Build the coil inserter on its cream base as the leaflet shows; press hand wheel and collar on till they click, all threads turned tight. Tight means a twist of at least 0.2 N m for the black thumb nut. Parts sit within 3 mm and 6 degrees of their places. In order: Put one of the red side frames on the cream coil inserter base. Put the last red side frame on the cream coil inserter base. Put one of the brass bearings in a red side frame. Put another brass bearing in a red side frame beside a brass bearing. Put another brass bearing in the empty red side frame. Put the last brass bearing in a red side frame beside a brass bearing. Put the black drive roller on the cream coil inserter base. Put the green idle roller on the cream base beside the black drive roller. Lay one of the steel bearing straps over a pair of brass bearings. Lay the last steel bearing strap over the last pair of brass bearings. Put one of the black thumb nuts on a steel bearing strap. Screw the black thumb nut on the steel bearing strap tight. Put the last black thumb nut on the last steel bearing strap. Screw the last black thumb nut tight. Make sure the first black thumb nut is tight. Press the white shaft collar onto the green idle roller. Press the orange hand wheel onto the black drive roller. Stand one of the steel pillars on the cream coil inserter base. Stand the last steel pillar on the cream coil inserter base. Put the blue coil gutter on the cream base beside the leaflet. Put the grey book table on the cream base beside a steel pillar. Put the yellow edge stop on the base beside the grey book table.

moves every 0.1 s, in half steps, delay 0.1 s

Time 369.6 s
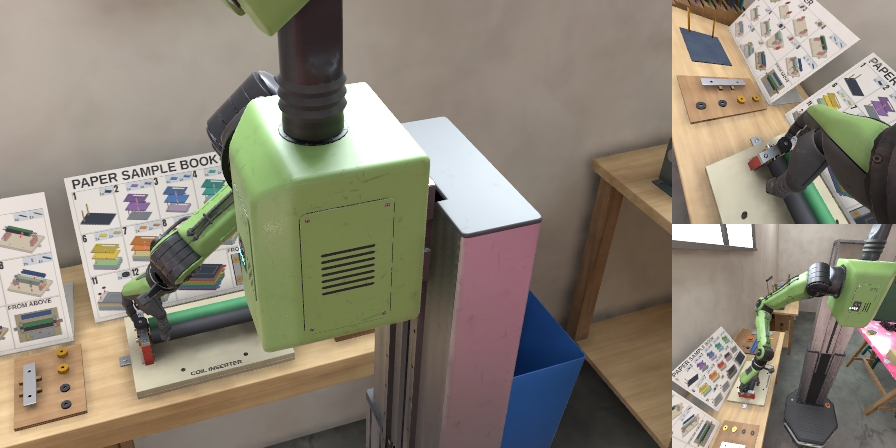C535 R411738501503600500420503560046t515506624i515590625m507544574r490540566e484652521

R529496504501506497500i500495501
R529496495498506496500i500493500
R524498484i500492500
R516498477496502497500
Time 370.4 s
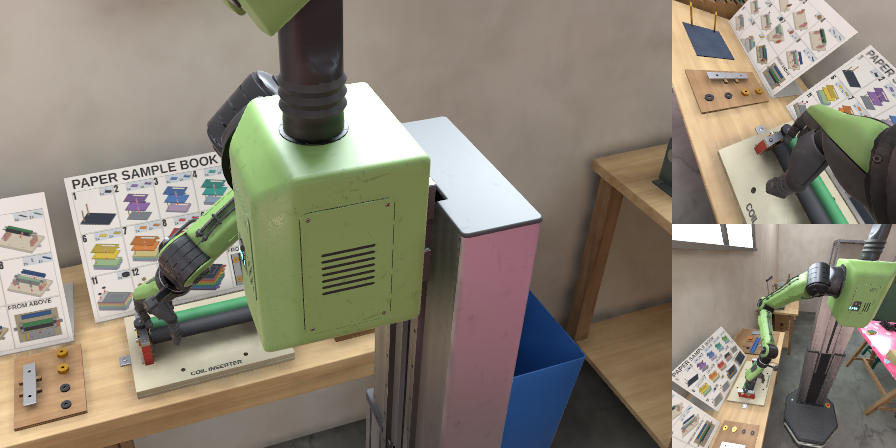C535 R417737496507600497421507561042t515506624i515583625m507544574r490540566e487652521

R478502495i500504500
R475502503502496504500
R475500512502500504500i500507500
R480502523504502503500i499510500
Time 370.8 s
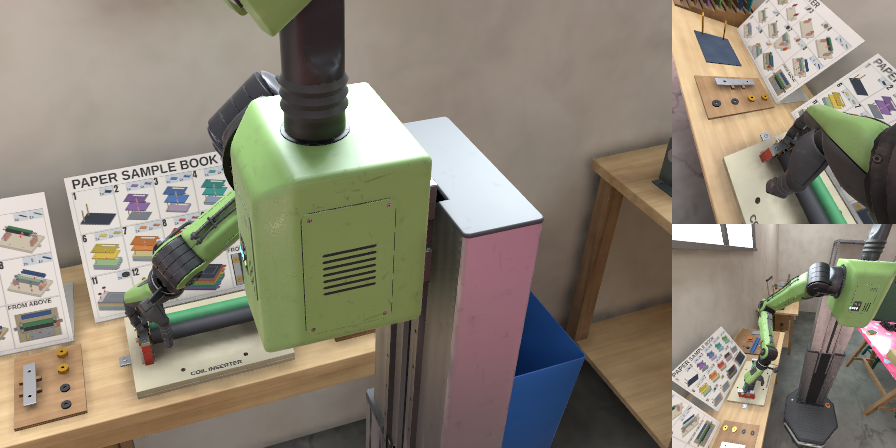C535 R413737495505600498419505558040t515506624i515580625m507544574r490540566e486654519

R491502531i498511500
R502502532503504501500i497511499
R516502532504508498500i497509499
R524500522501508497500i497502499
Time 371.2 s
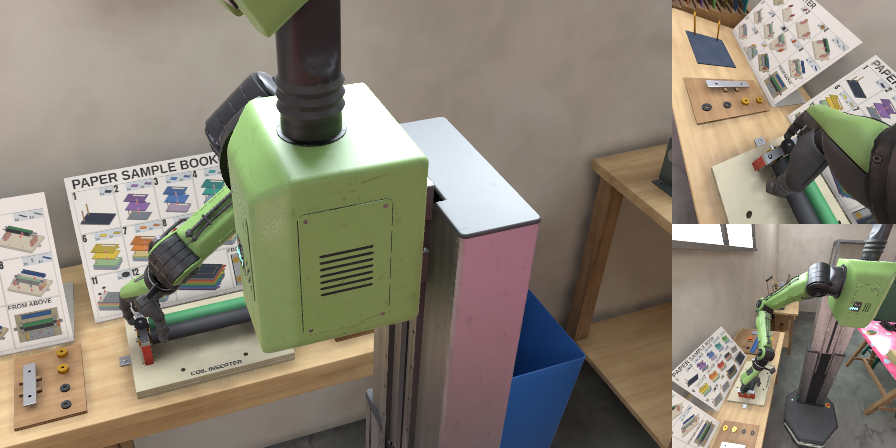C535 R410737500503600499419503559046t515506624i516593625m507544574r490540566e484652521

R526498508501508497500i499498500
R524496495500506496500i501495500
R522498485498504496500i501495501
R516498479i501495501
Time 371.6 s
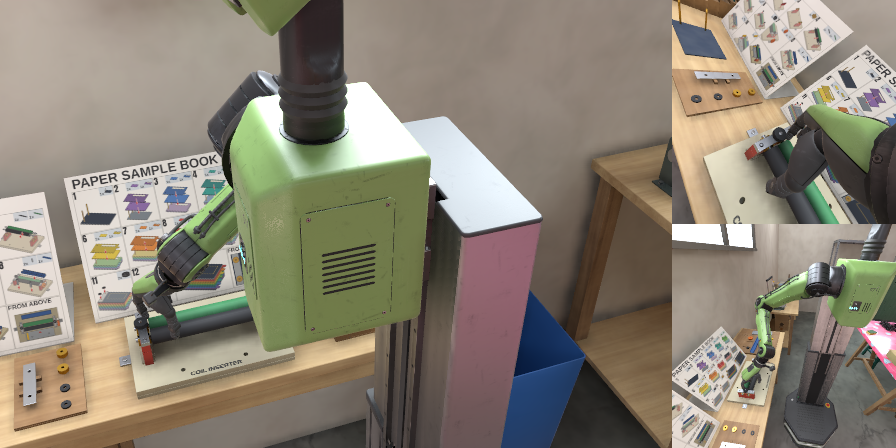C535 R416737501506600499423505563046t515506624i514592625m507544574r490540566e485650522

R508500474497498499500i501495501
R498500472497494499500i501496500
R488500475498490501500i502496500
R477500480499490503500
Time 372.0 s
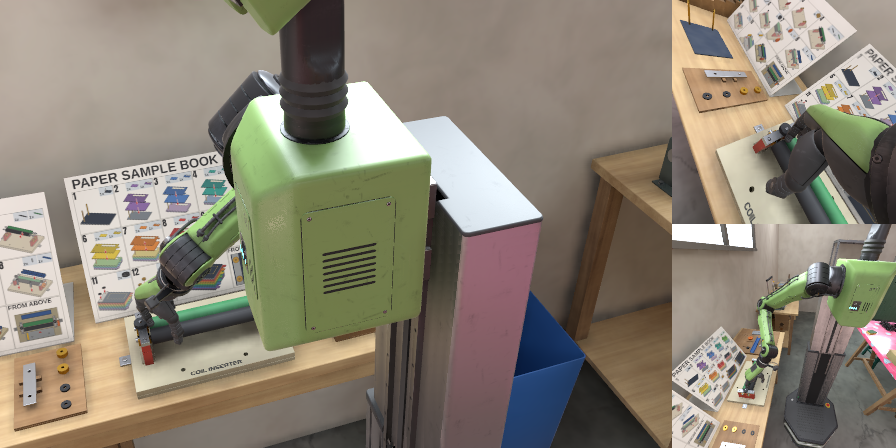C535 R417737497507600498422507562043t515506624i514585625m507544574r490540566e487652521

R474502492499494503500i502501500
R475502503500496504500
R478502515502498504500i501506500
R483502524504500503500i500508500
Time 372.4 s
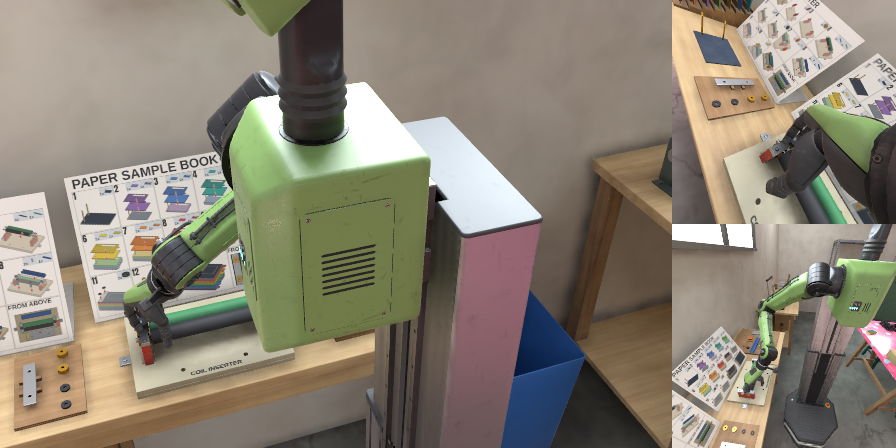C535 R412737495504600498419505558041t515506624i517581625m507544574r490540566e486654519

R491502528503504501500i498509500
R500502529503506501500i498509500
R506502526i498508499
Ri497503499
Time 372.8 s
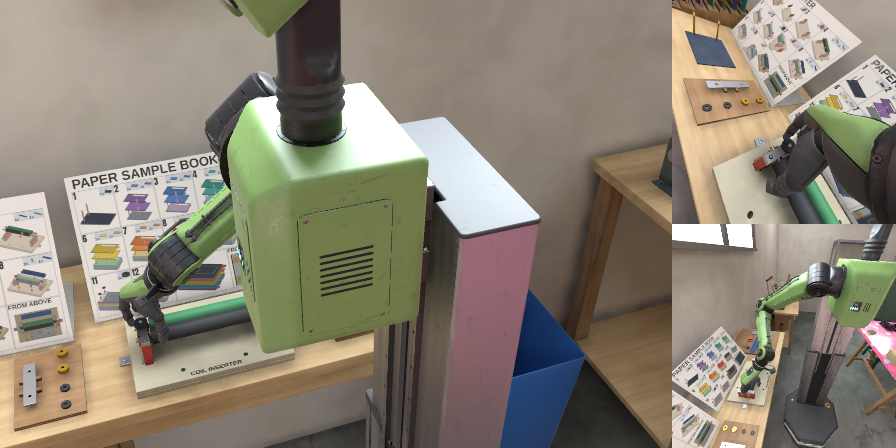C535 R410737499503600499420503559045t515506624i518591626m507544574r490540566e484653521

R505500506i497500500
Ri498498500
Ri500496500
Ri500495500
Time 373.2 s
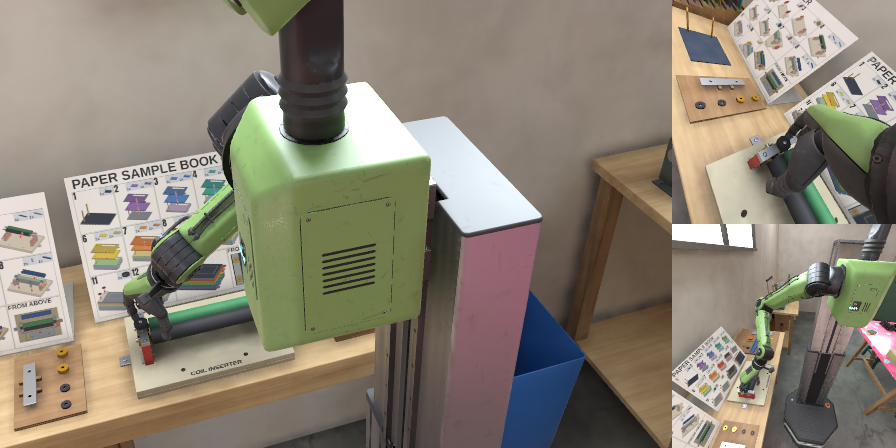C535 R411737501503600499420503560046t515506624i514592625m507544574r490540566e484652521

R503500501i500494501
R511500504500502500500
R519498502501504497500i501494501
R526498499500506496500i501493500
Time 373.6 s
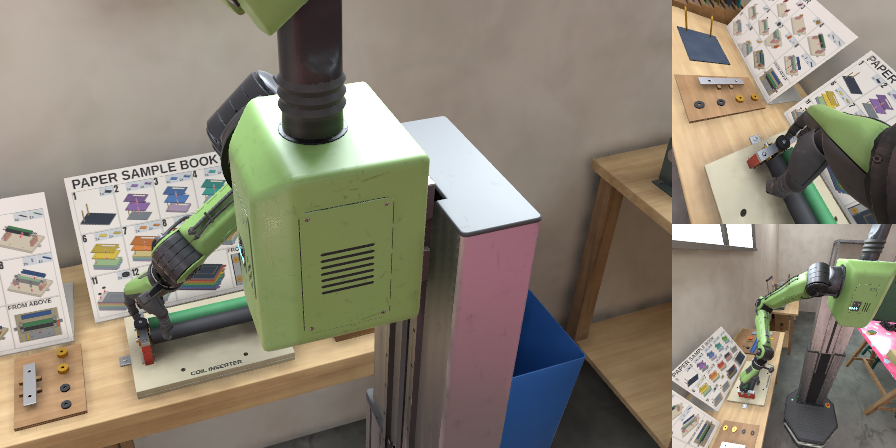C535 R412738501504600499421503561046t515506624i515591625m507544574r490540566e484651522

R526498490i501491500
R524498480498502496500i501489500
R515498471496498497500i501489501
R502498468496494500500i502491501
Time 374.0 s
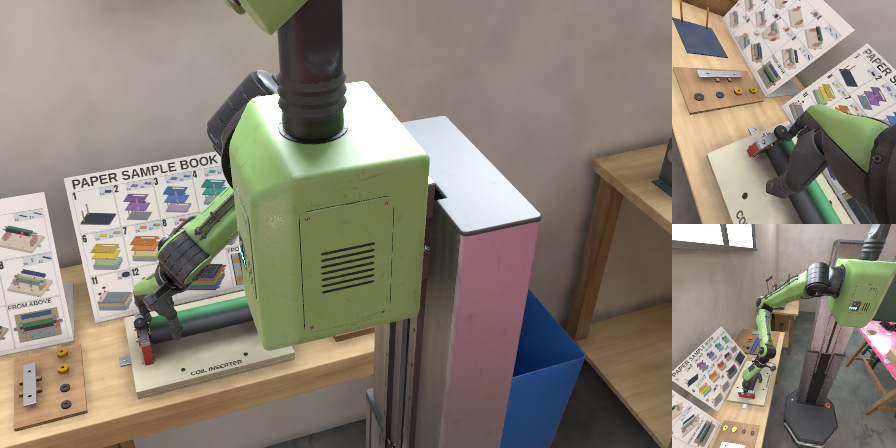C535 R417737500507600499423506563044t515506624i514587625m507544574r490540566e486650522

R492498469497490499500
R486500471498488501500i500503500
R480502481499490503500i500506500
R471502496500494504500
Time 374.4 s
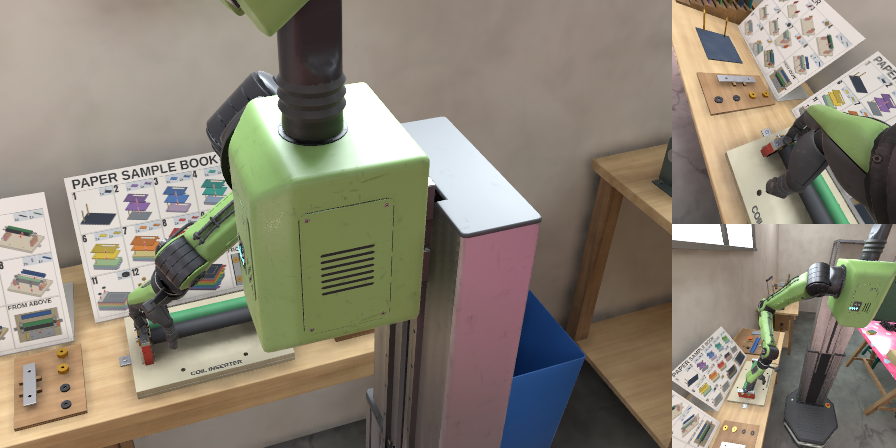C535 R415737494506600497419507558042t515506624i515583626m507544574r490540566e487654519

R469502510503498505500i500503500
R471502523503502505500
R482502533502506504500
R495500536504506503500
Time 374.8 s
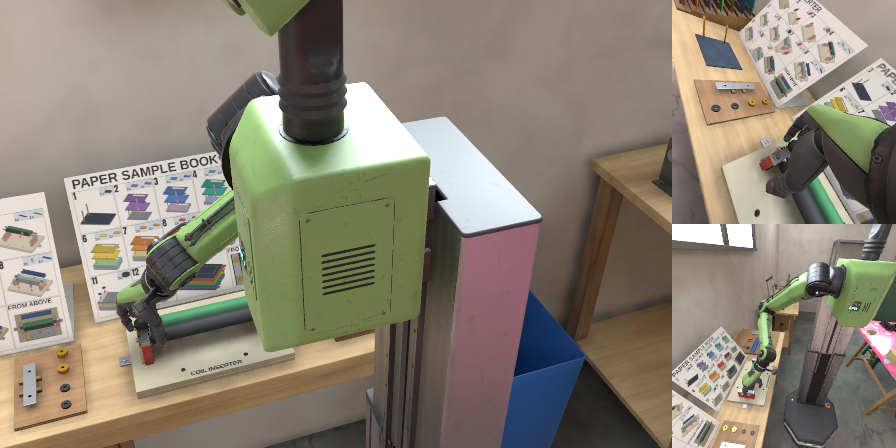C535 R409738496503600498418503557044t515506624i515587626m507544574r490540566e485656518

R503500530503504501500
R503500516
hold
hold
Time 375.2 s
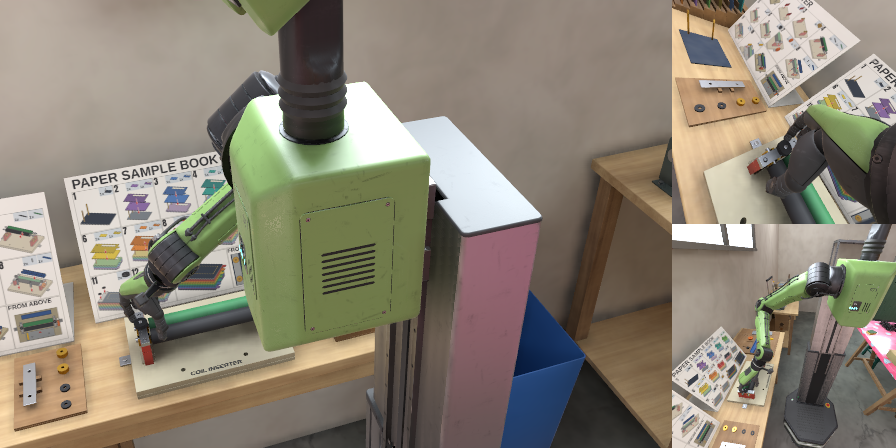C535 R409738501502600499420502559044t515506624i515587626m507544574r490540566e483652521

hold
R494500505t500508500i500493500
R487502511501500502500t500512500i500490500
R483504515502498504500t500511500i500490500
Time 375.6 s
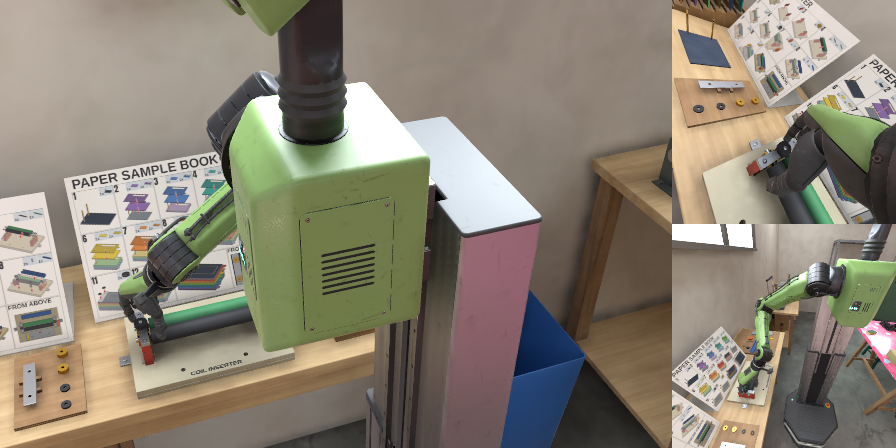C535 R408738502502600500420502559038t515510625i515583626m507544574r490540566e483652521

R482502513502496504500t500510500i500490500
R488500508503480501500t500507500i500494500
R495500503505460497500t500502500i500495500
R499500498509434496500
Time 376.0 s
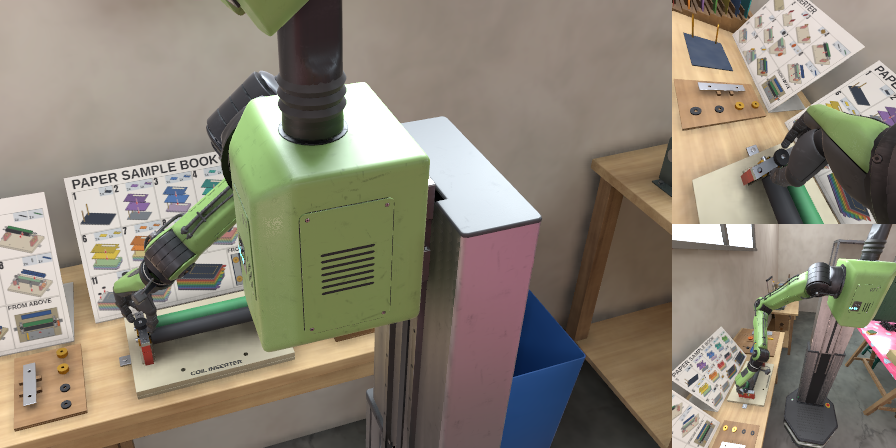C535 R405738504501600501414500551020t515522625i515572626m507544574r490540566e482651522

R501500497513416494500t500504499i500493499m500500499r500500499
R500500496516408497500t500502500i500500499m499500500r500500501
R501502497518406500500i500501500m500500501r500500501
R502502495518406505500m500500501
